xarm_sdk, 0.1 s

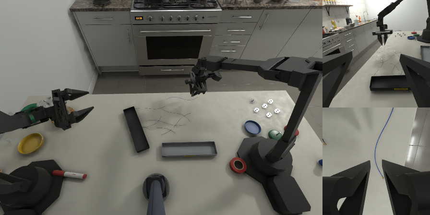R 424 -238 48, -2 8 -100, 100 5 -2, 16. L 290 222 220, 36 -93 -10, -92 -33 -20, 66. Camera -87 -8 659, 58 -7 -81, -11 -99 0
right.set_servo_cartesian([424.2, -237.9, 48.3, -179.0, -4.4, 92.7])
right.set_gripper_position(206)
left.set_servo_cartesian([290.3, 222.2, 219.7, -116.4, -77.2, -133.2])
left.set_gripper_position(850)

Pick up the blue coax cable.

right.set_servo_cartesian([424.2, -238.0, 45.6, -178.8, -4.3, 92.7])
left.set_servo_cartesian([290.4, 222.3, 219.6, -116.5, -77.1, -132.9])
